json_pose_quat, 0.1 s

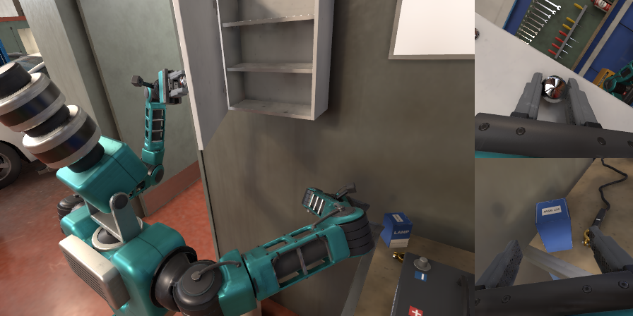R 630 -398 1011, 52 -74 -42, -82 -57 0, 94. L 359 61 1484, -23 -94 26, -35 -17 -92, 34. Camera -145 -483 1618, 70 55 -46, 58 -81 -9
{"right": {"position": [0.630, -0.398, 1.011], "rotation": [0.249, 0.748, -0.390, 0.476], "gripper": 0.094}, "left": {"position": [0.359, 0.061, 1.484], "rotation": [0.212, 0.020, -0.608, 0.765], "gripper": 0.034}}

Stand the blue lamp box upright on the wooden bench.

{"left": {"position": [0.383, 0.016, 1.484], "rotation": [0.147, 0.069, -0.607, 0.778], "gripper": 0.000}}
